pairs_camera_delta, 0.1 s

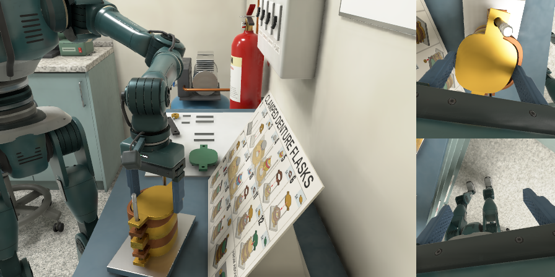R -446 -100 493, 0 90 43, -76 28 -58, 110. L -101 117 643, 0 90 43, -90 -19 39, 87. Base. Camera 1347, 0 -90 -43

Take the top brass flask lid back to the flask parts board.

L: position x=-1 y=-2 z=-1 rotation rx=-0.3 ry=+0.2 rz=-0.3 grip=-10 | base forward=+0 left=+0 turn_left=+0.0
